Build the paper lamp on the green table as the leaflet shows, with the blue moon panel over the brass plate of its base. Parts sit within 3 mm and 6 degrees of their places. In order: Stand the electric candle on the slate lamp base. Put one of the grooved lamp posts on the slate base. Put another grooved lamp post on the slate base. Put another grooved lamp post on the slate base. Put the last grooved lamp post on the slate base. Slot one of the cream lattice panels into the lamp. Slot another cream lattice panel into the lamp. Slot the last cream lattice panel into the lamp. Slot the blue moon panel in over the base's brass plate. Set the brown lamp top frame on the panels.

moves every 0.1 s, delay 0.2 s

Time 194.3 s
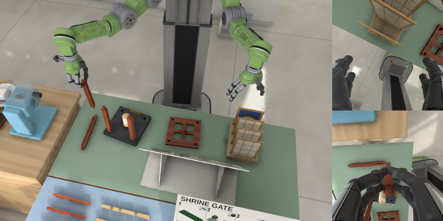C553 R402748478500600500524500597000t518495646i518508646m482517647r482485647e454699533 L592752464500600499403500477126t518574647i518426647m482426647r482574647e580705539

hold
hold
hold
hold
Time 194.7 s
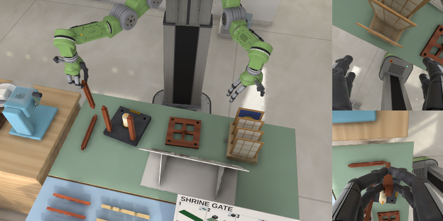C553 R402748478500600500524500597000t518495646i518508646m482517647r482485647e454699533 L592752464500600499403500477126t518574647i518426647m482426647r482574647e580705539

hold
hold
hold
R503499503
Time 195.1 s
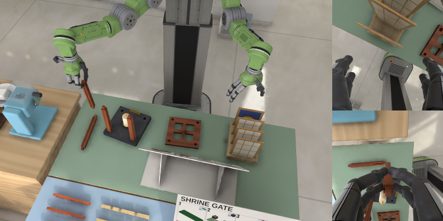C553 R402748477500600500524500597000t518495646i518508646m482517647r482485647e454699533 L592753464500600500403500477126t518574647i518426647m482426647r482574647e580705539

R508499503500501500500
R514500502500502500500
R521501501500503500500
R529502502500503500500
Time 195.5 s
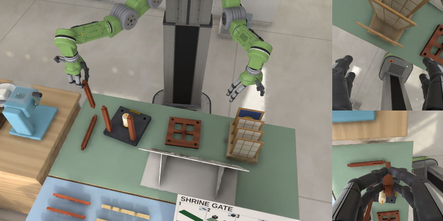C553 R404748478500600500525500597000t518495646i518508646m482517647r482485647e455699534 L592752464500600499403500477126t518574647i518426647m482426647r482574647e580705539

R535502504499504500500
R539504504499505500500
R541505504500505500500
R539506504500505500500
